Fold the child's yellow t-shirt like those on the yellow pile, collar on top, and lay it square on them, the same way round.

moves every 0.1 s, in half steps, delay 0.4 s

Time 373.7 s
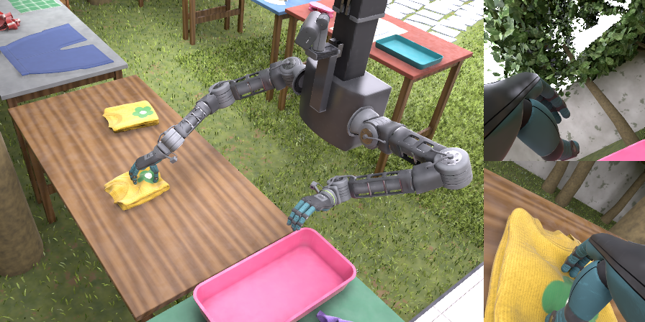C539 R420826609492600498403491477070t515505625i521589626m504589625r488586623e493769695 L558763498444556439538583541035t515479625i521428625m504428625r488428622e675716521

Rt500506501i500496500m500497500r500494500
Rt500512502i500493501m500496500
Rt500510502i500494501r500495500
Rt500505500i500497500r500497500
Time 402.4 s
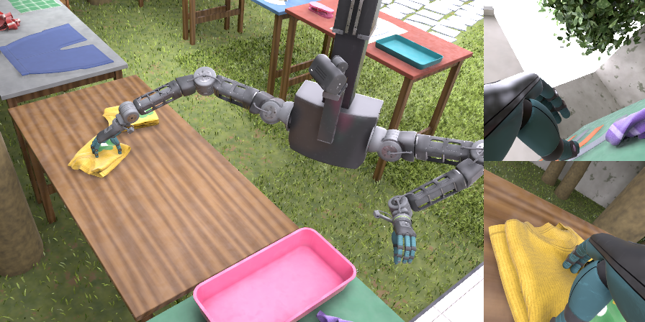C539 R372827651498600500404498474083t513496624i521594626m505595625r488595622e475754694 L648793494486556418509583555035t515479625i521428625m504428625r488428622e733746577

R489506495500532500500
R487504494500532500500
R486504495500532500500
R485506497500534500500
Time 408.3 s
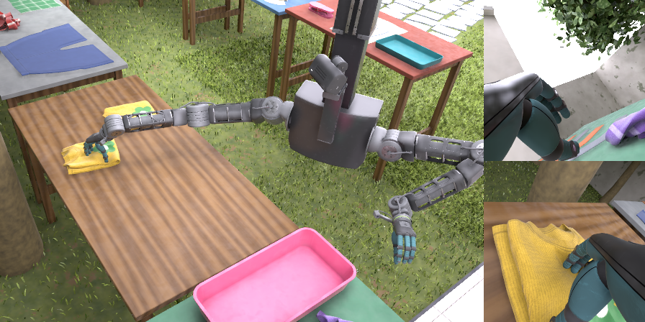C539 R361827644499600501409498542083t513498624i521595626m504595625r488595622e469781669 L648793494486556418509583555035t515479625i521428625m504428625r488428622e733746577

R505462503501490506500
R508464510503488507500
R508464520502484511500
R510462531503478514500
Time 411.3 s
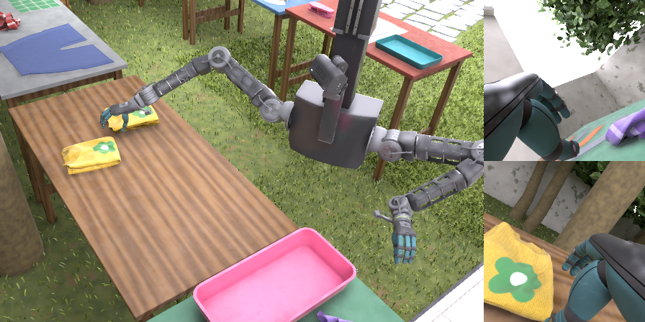C539 R373811677464593490411463475067t515505625i521587626m504586625r488586622e490735710 L648793494486556418509583555035t515479625i521428625m504428625r488428622e733746577

R491522496503490495500t500501500i500497500
R492522497502492494500t501510499i500492499m500497499
R496522499502492494500t500503499i500498499m500499499
R497524501i500502500m499500500
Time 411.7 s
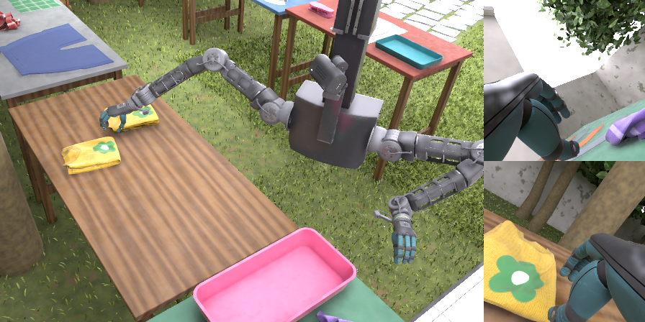C539 R371813677467594489411465472047t515516625i521577626m504578625r488579622e485730698 L648793494486556418509583555035t515479625i521428625m504428625r488428622e733746577

R498524499501496498500t500497500m500501500
R500528500
R502526501
R502526501
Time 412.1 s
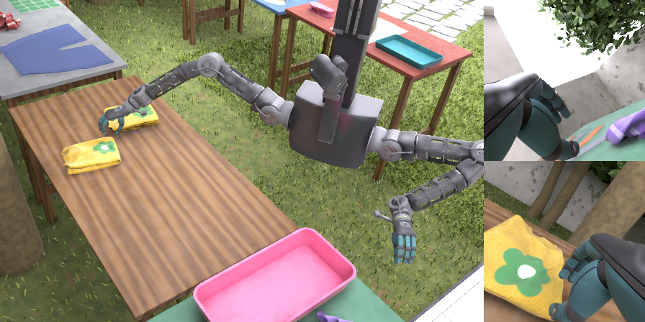C539 R370817677472595489411470465038t515521624i521572625m504575625r488577622e480732691 L648793494486556418509583555035t515479625i521428625m504428625r488428622e733746577

R502524501
R501518503
R502512501
R500506500
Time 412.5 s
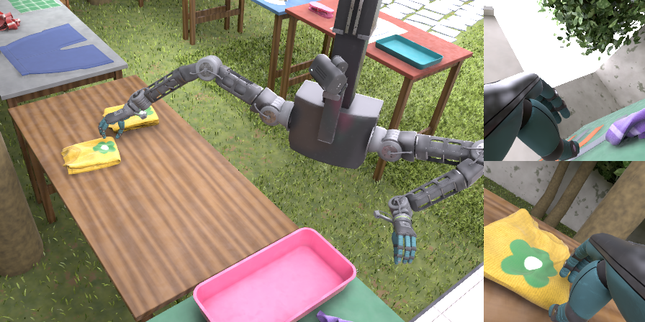C539 R369823677473596489412471464043t515518624i521576626m504576625r488577622e479736692 L648793494486556418509583555035t515479625i521428625m504428625r488428622e733746577

hold
hold
hold
R499504502
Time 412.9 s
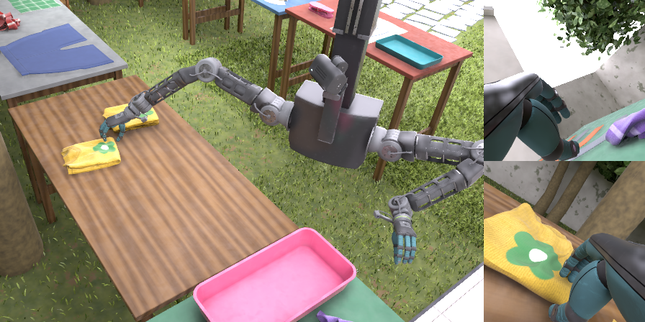C539 R370827677473596489412471464043t515518624i521576626m504576625r488577622e478739693 L648793494486556418509583555035t515479625i521428625m504428625r488428622e733746577

R499508502
hold
R500506500
hold
Rt499500501
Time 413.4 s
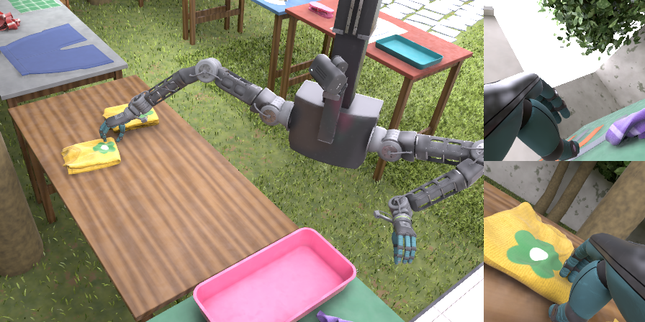C539 R370827677473596489412471464043t515518624i521576626m504576625r488577622e478739693 L648793494486556418509583555035t515479625i521428625m504428625r488428622e733746577

hold
hold
R498506499499500504500t499505500i500494500m500496501r500495500
R498506499497500508500
R497506501497500508500t499506500i500494500m500496501r500495500
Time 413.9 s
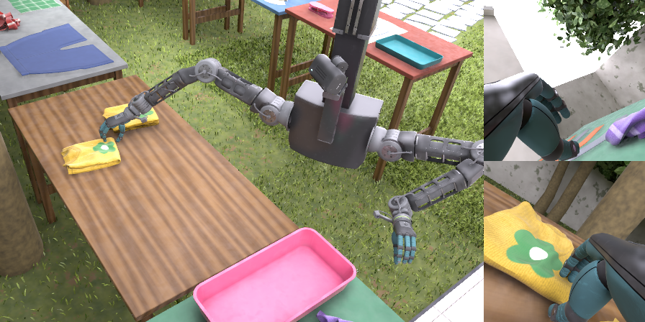C539 R369827677473596489411471464043t516518624i521576626m504576625r488577622e478739693 L648793494486556418509583555035t515479625i521428625m504428625r488428622e733746577

R497506501497500508500t500505500i500494500m500494500r500495500
R498506499497500508500t500504500i500494500m500494500r500495500
R497506498495500507500t500504500i500494500m500494500r500495500
R498504499497500508500t500504500i500493500m500494500r500495500
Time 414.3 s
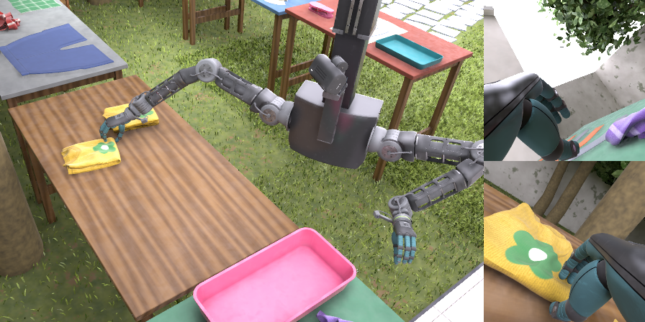C539 R369827677470595488412468464035t515522625i521571626m504572626r488573622e479740695 L648793494486556418509583555035t515479625i521428625m504428625r488428622e733746577

R497504501497500508500t500504500i500493500m500494500r500495500e503514514
R497506498497500508500t500504500i500493499m500493499r500495500e501516513
R496506499497500508500t500504500i500492499m500493499r500495500e502514511
R497506498497502508500t500505500i500493499m500494499r500495500
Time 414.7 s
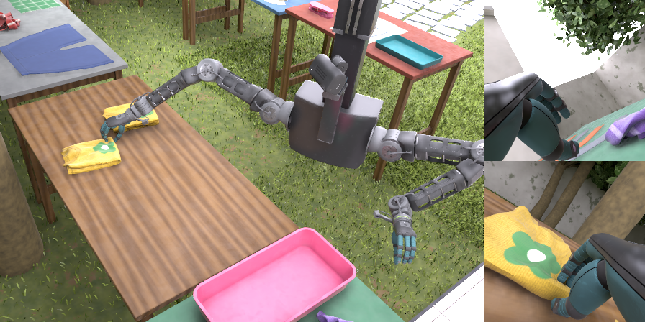C539 R368828677466593486414464465024t515527624i521565626m504567626r488568622e480743699 L648793494486556418509583555035t515479625i521428625m504428625r488428622e733746577

R498506499497502508500t500505500i500494500m500494500r500495500
R498506499497500508500t500505500i500494500m500495500r500495500
R496506499497500508500t500506499i500493499m500494499r500495500
R496508499497500508500t500502500i500491498m500493499r500495500
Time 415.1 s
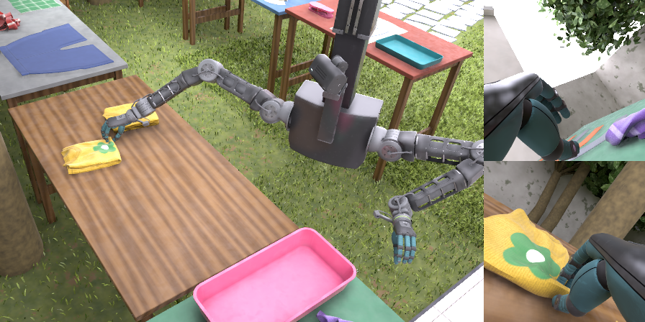C539 R367828677461591484416458466012t515531625i521557626m504559625r488561622e480745702 L648793494486556418509583555035t515479625i521428625m504428625r488428622e733746577

R497508498497500508500i500495498m500493499r500495500
Rt500502499m500493499r500495500
Rt500513496i499492497m500495497r500494500
Rt502529489i498483493m501492495
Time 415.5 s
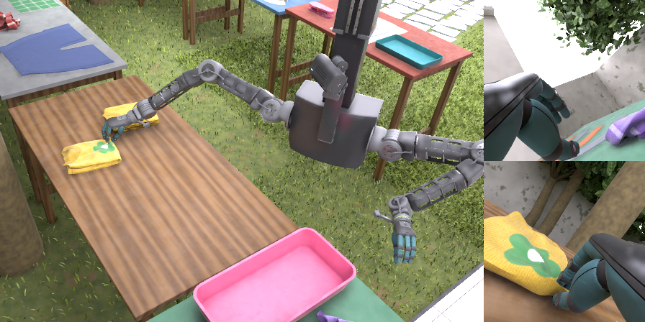C539 R367828676456588482418453467006t515533625i521554627m504555626r488555622e481747704 L648793494486556418509583555035t515479625i521428625m504428625r488428622e733746577

Rt505543479i497475488m501488492
Rt506547475i497473486m501486492
hold
Ri497472485
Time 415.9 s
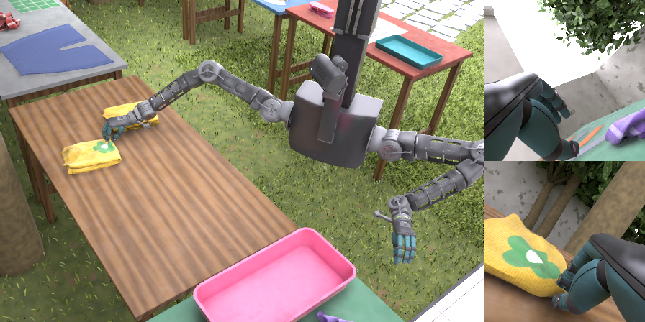C539 R366827676453587481420450467005t515532625i521551626m504552627r488548622e481748704 L648793494486556418509583555035t515479625i521428625m504428625r488428622e733746577

R501508498
hold
hold
hold
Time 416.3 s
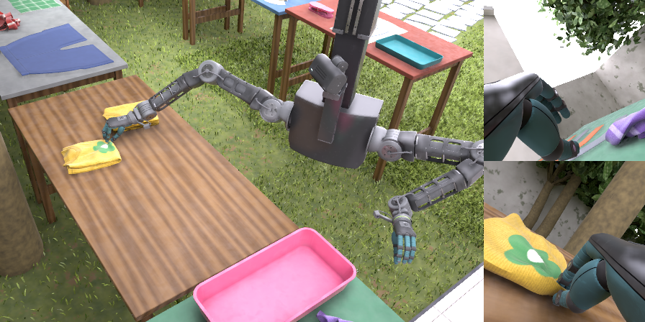C539 R366828676453587482420450467003t516534625i521552626m506552626r488547622e481748704 L648793494486556418509583555035t515479625i521428625m504428625r488428622e733746577

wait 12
R501504498
R501502498
R501496498499500502500
R501488498
R502480501498500503500
R501472503
R501468506498500503500
R501468506498500503500
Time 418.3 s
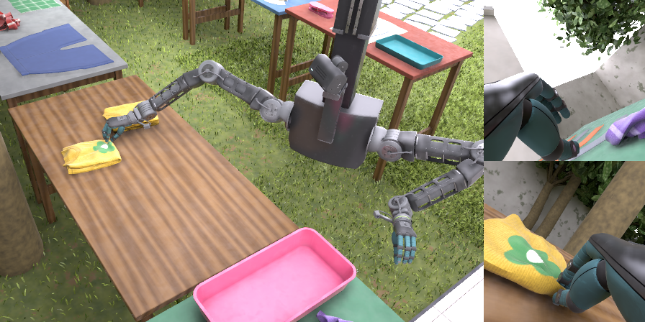C539 R366827676453586481420449468003t516535625i521552626m507552626r488547622e481748705 L648793494486556418509583555035t515479625i521428625m504428625r488428622e733746577

R501468506498500506500
R503468507498500506500
R504470512498500506500
R505470518497500505500
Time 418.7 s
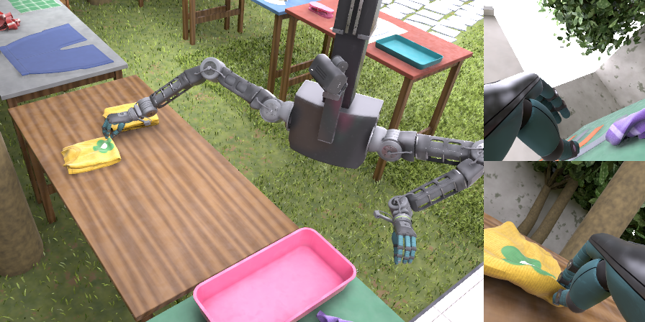C539 R366822677451585480421447468003t516535625i521552626m507552626r488547622e483746706 L648793494486556418509583555035t515479625i521428625m504428625r488428622e733746577

R507472522497498505500
R506474526498500506500
R508482527498500506500
R508490527497500505500
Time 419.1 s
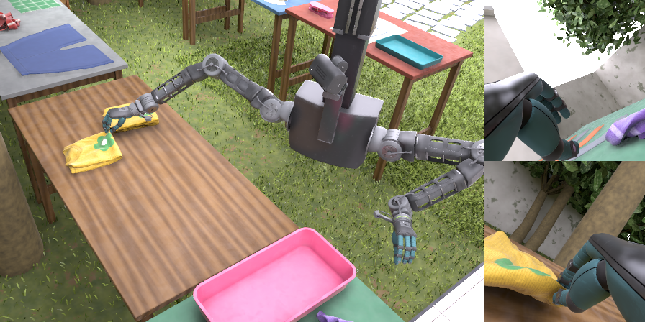C539 R367815679448583479423444469003t516535625i521553626m507552627r488547622e485742708 L648793494486556418509583555035t515479625i521428625m504428625r488428622e733746577

R507494529
R506498531499500502500
R504498529
R505500528
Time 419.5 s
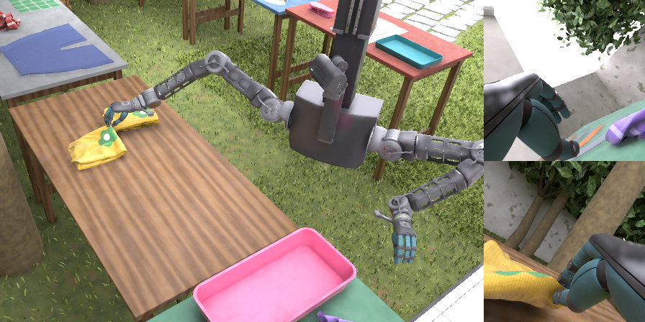C539 R368810684445580478426440470003t516535625i521553626m507552627r488547622e487739710 L648793494486556418509583555035t515479625i521428625m504428625r488428622e733746577

R505500525
R504500522499500502500
R501498516
R500498510
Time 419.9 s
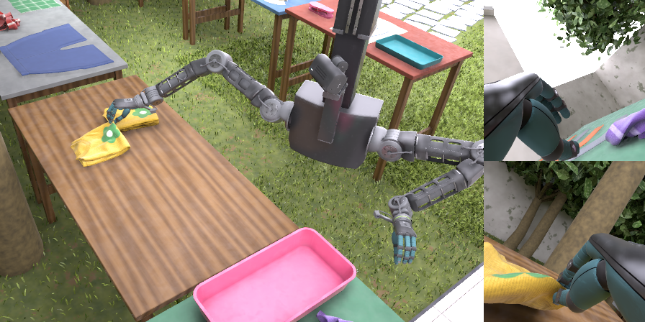C539 R369810690444579477426439470003t516535625i521553626m507552627r488547622e489739711 L648793494486556418509583555035t515479625i521428625m504428625r488428622e733746577

hold
hold
hold
hold
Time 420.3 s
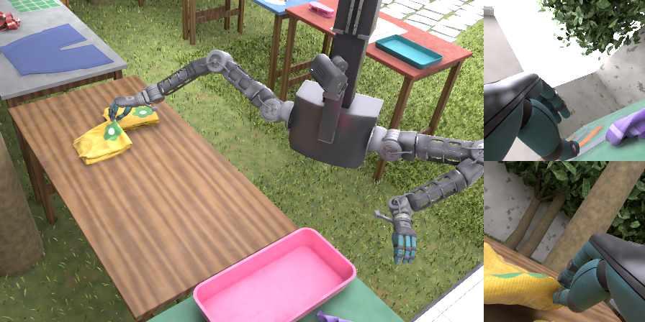C539 R370810693443579477427439471003t516535625i521553626m507552627r488547622e489738711 L648793494486556418509583555035t515479625i521428625m504428625r488428622e733746577

hold
R502500501
R501500506
R500498510
R501496516
R504494519
R505492525501500503500
R507494529
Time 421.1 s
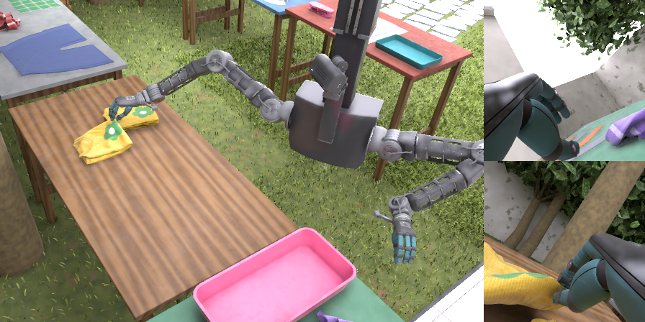C539 R370810694443579477427438471003t516535625i521553626m507553627r488547622e489738711 L648793494486556418509583555035t515479625i521428625m504428625r488428622e733746577

R507494532
R506492533
R508492535
R509494533499500502500
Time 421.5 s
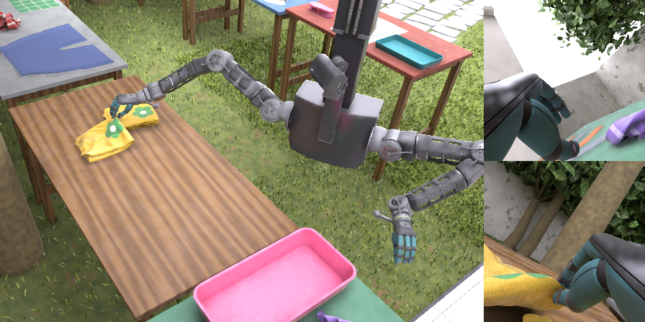C539 R371809698443579477427438470003t516535625i521553626m507553627r488547622e490738712 L648793494486556418509583555035t515479625i521428625m504428625r488428622e733746577

R509496533
R509496533
R509496533
R510496531
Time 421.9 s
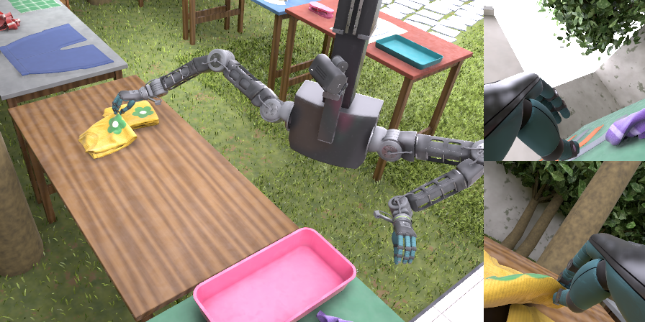C539 R372807705442578477428438470003t516535625i521553626m507553627r488547622e491737712 L648793494486556418509583555035t515479625i521428625m504428625r488428622e733746577

R510498531499500502500
R512498532
R512498532
R511498530
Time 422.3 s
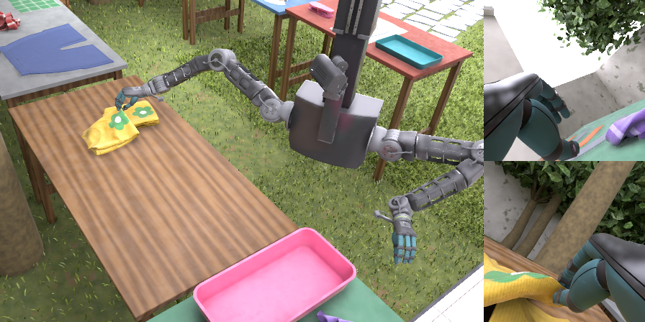C539 R374806711442578476428437471003t516535625i521553626m507553627r488547622e491737713 L648793494486556418509583555035t515479625i521428625m504428625r488428622e733746577

R511498527e500500500
R510500521
R508500517
R504500512
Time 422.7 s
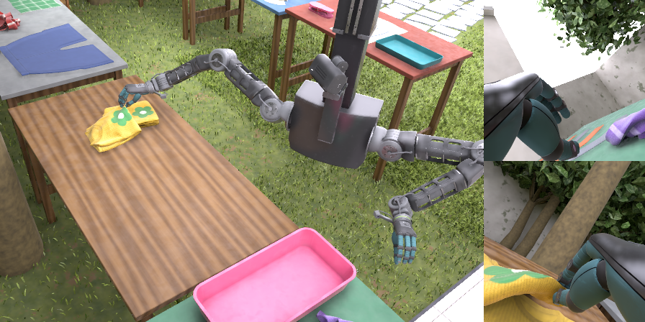C539 R377806718441577476429436471003t516535625i521553626m507553627r488547622e492737714 L648793494486556418509583555035t515479625i521428625m504428625r488428622e733746577

R503498509499500502500
hold
hold
hold
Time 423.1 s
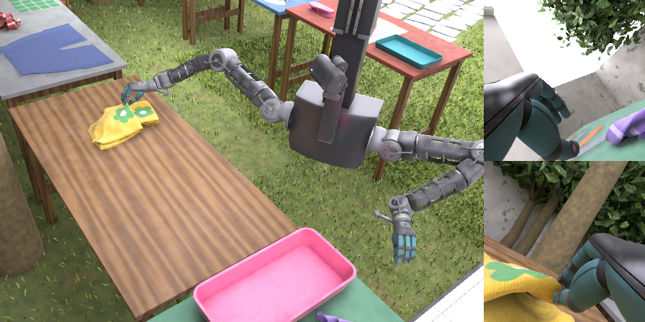C539 R379806722441577476429436471003t516535625i521553626m507553627r488547622e493737715 L648793494486556418509583555035t515479625i521428625m504428625r488428622e733746577

hold
hold
hold
hold
R500500500
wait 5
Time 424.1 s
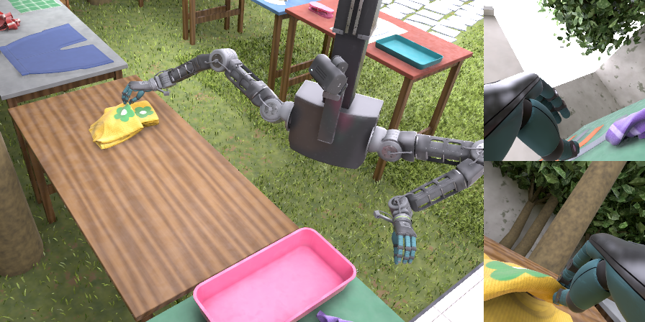C539 R379806723441577475429436471003t516535625i521553626m507553627r488547622e493738715 L648793494486556418509583555035t515479625i521428625m504428625r488428622e733746577

R501500503
R503500507
R505500511
R509500516
R512500521501500498500
R513500523
R513502526
R515502527
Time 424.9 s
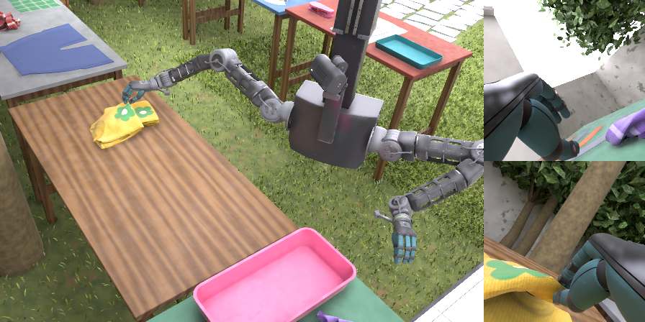C539 R380806725441577475429436471003t516535625i521553626m507553627r488547622e493738715 L648793494486556418509583555035t515479625i521428625m504428625r488428622e733746577

R515502527501500498500
R515502527
R515502527
R516502526501500498500
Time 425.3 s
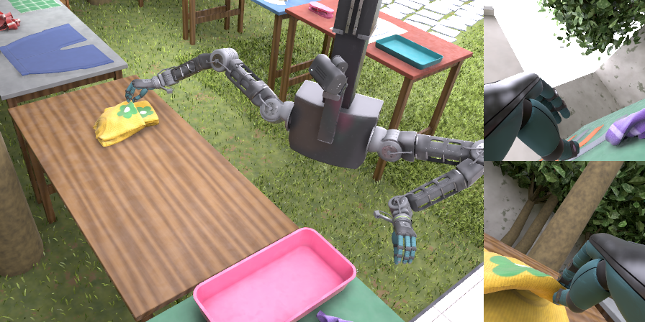C539 R382806730441577476429436471003t516535625i521553626m507553627r488547622e494738716 L648793494486556418509583555035t515479625i521428625m504428625r488428622e733746577

R516504526
R515504527502500497500
R515506527
R515506525501500498500
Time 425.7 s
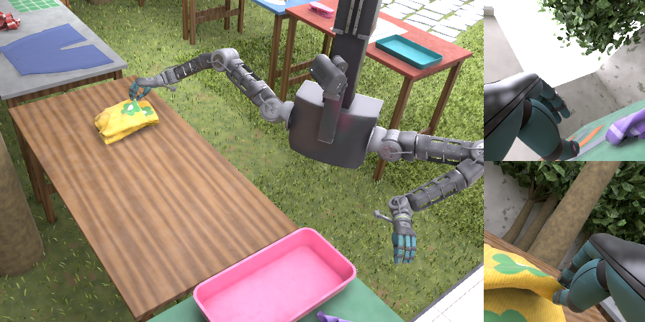C539 R386806735442578476428437471003t516535625i521553626m507553627r488547622e495738717 L648793494486556418509583555035t515479625i521428625m504428625r488428622e733746577

R514506519499500497500e497502498
R510504517
R506502512501500498500
R503502507
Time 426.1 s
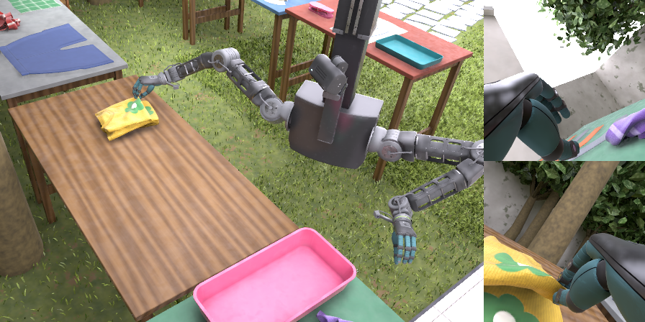C539 R389807740443579477427439470003t516535625i521553626m507553627r488547622e495739718 L648793494486556418509583555035t515479625i521428625m504428625r488428622e733746577

hold
hold
R500500500
hold
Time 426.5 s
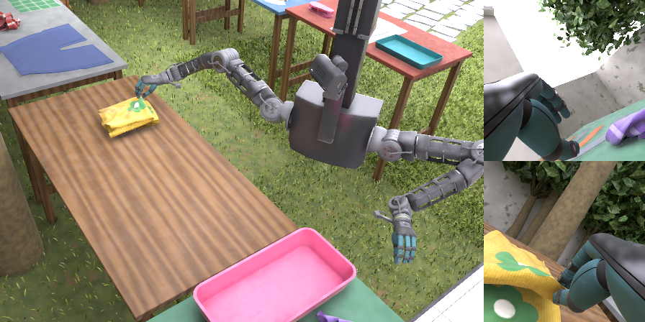C539 R391808743444580477426440470003t516535625i521553626m507553627r488547622e495740718 L648793494486556418509583555035t515479625i521428625m504428625r488428622e733746577

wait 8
R502500501
R505500503501502498500
R508500506
R512502508501502498500
R513504509499504497500
R515504510501504496500
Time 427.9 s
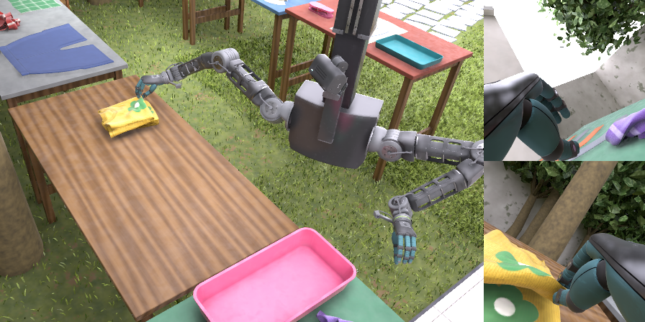C539 R391808744444580477426440470003t516535625i521553626m507553627r488547622e495740718 L648793494486556418509583555035t515479625i521428625m504428625r488428622e733746577

R514504512502504497500
R514506512502502497500
R512506511502502494500
R512506511502502494500
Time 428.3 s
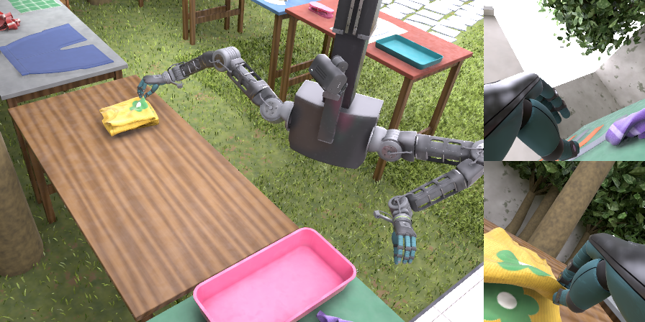C539 R393809745445581479425441471003t516535625i521553626m507553627r488547622e496738719 L648793494486556418509583555035t515479625i521428625m504428625r488428622e733746577

R509506511502502494500
R509508511
R506506509502502497500
R504504505
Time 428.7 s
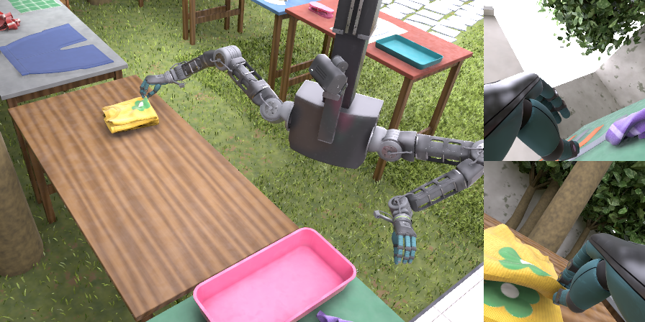C539 R396810748448583481422444472003t516535625i521553626m507553627r488547622e497737719 L648793494486556418509583555035t515479625i521428625m504428625r488428622e733746577

hold
hold
hold
hold
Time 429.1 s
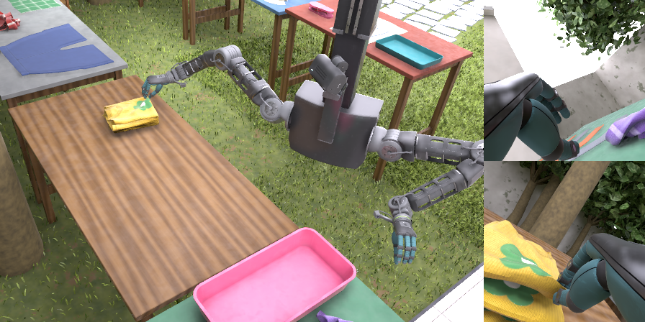C539 R398812750450585483420447472003t516535625i521553626m507553627r488547622e497737719 L648793494486556418509583555035t515479625i521428625m504428625r488428622e733746577

R501502503
R499506504499498497500
R498508506
R498510506502498497500
R500512507
R500512507502498497500
R500510507
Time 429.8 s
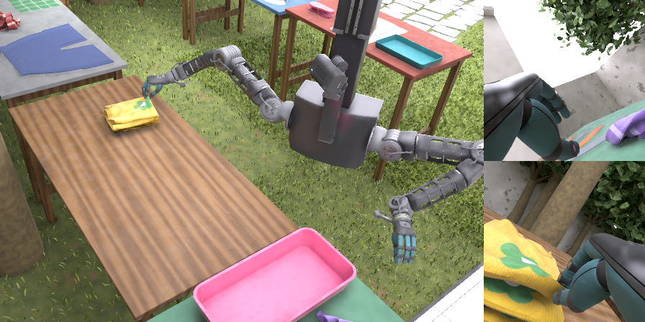C539 R398812750450585483420447472003t516535625i521553626m507553627r488547622e497737719 L648793494486556418509583555035t515479625i521428625m504428625r488428622e733746577

R498508506
hold
hold
hold
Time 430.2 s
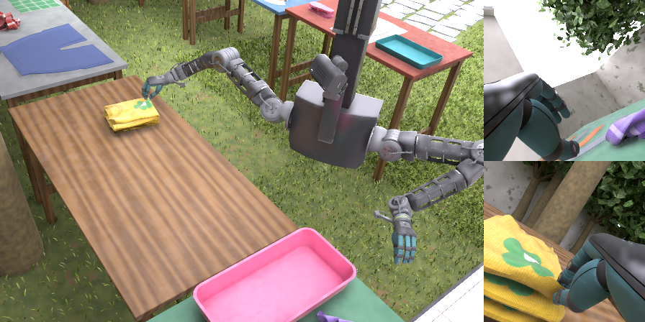C539 R398815751452586483419449471003t516535625i521553626m507553627r488547622e496740719 L648793494486556418509583555035t515479625i521428625m504428625r488428622e733746577

hold
Rm498485491
Rt504536481i497478489m498490493r499505501
Rt501511495i499499498m498507498r498518502
Rt499486500i499521500m498523500r499527501
Rt499478500i499525499m499520500r499526499
Rt499473500i499525498m499519499r501517498
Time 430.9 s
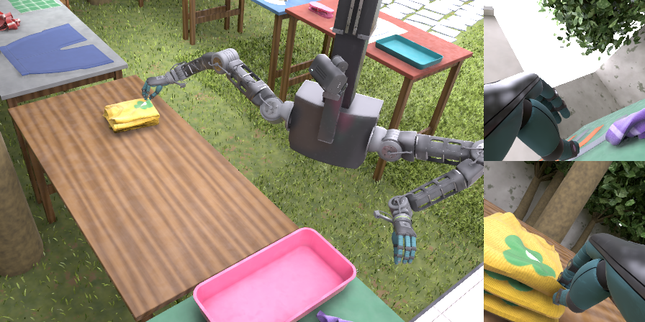C539 R398816752453586483419450470003t516535625i521553626m507552627r488547622e495741719 L648793494486556418509583555035t515479625i521428625m504428625r488428622e733746577

Rt500485500i500512499r501509498
Rt500496500i500503500
Rm500501500
R502500501
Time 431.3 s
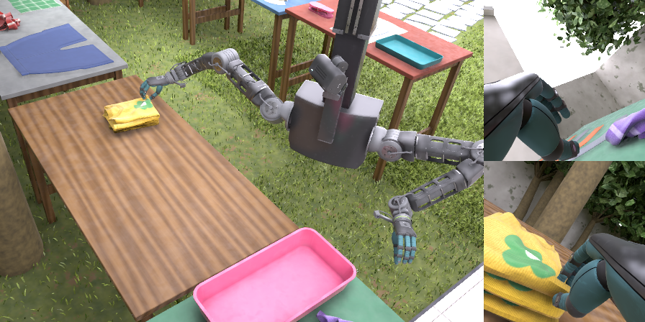C539 R398816752453586483419450470028t515527624i521568626m505570626r486571623e495741719 L648793494486556418509583555035t515479625i521428625m504428625r488428622e733746577

R503498502
R506498502
R506498502
R506498502
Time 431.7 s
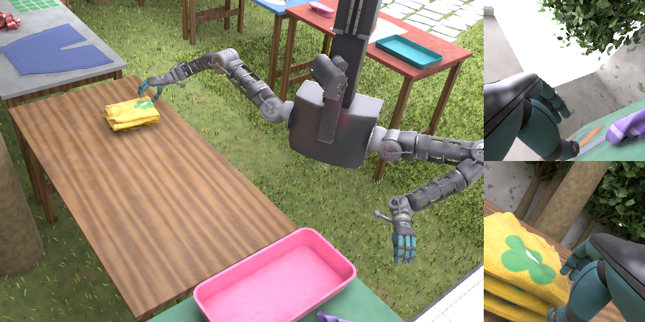C539 R398816752453586483419450470051t515514624i521580626m504579625r487580621e495741719 L648793494486556418509583555035t515479625i521428625m504428625r488428622e733746577

R506498502
R506496502
R506494502
R505494503
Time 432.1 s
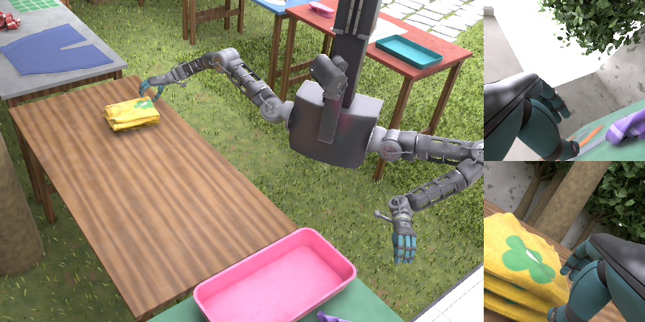C539 R399815753453586483419450470051t515514624i521580626m504579625r487580621e496740719 L648793494486556418509583555035t515479625i521428625m504428625r488428622e733746577

R505494503
R504492501
R504488501
R506486502
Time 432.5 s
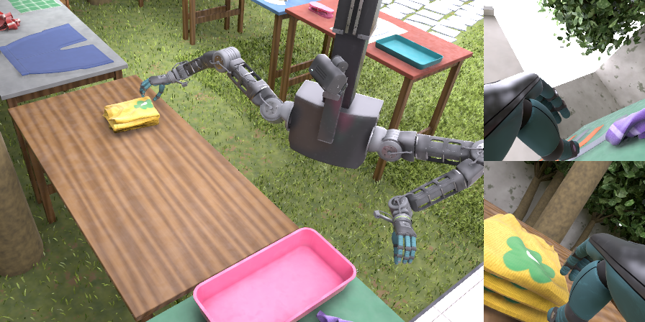C539 R400814753453586483419450470051t515514624i521580626m504579625r487580621e496739719 L648793494486556418509583555035t515479625i521428625m504428625r488428622e733746577

R508482503
R509474504
R509468504
R509464504
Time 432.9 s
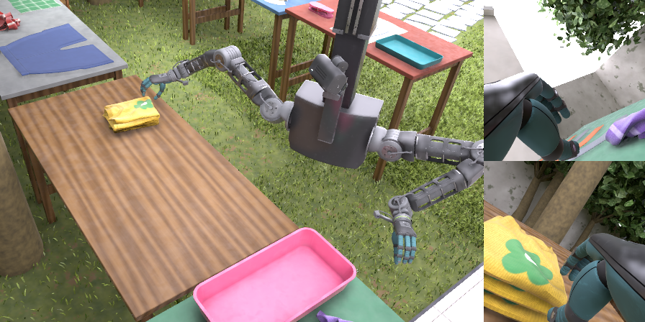C539 R401812753453586483419450470051t515514624i521580626m504579625r487580621e497738719 L648793494486556418509583555035t515479625i521428625m504428625r488428622e733746577

R511458505
R514454505
R515452506e509470487
R515454506
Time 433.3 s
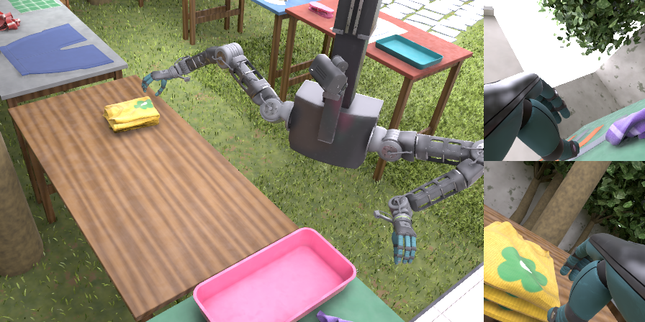C539 R403807754453586483419450470051t515514624i521580626m504579625r487580621e499734719 L648793494486556418509583555035t515479625i521428625m504428625r488428622e733746577

R515456506
R515462506
R514470505
R511478502
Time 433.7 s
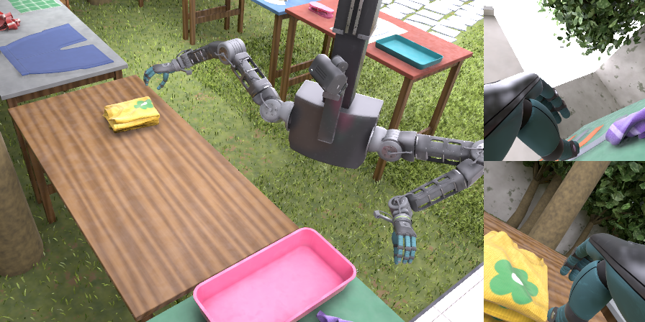C539 R406798755453586483419450470051t515514624i521580626m504579625r487580621e501728717 L648793494486556418509583555035t515479625i521428625m504428625r488428622e733746577

R506484502
R503492502
hold
hold
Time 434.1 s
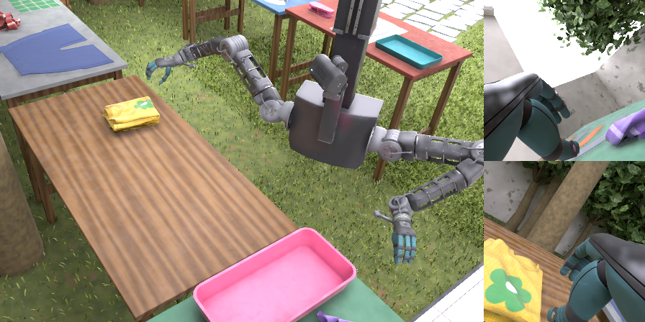C539 R409790756453586483419450470051t515514624i521580626m504579625r487580621e504723716 L648793494486556418509583555035t515479625i521428625m504428625r488428622e733746577

hold
Rt501501500i500501500
Rt521511500i501514499m500507502r500502501
Rt546533491i502530495m500526503r499514501
Rt553555474i504550481m500549495r498535496
Rt532568458i505548475m501560480r496553484
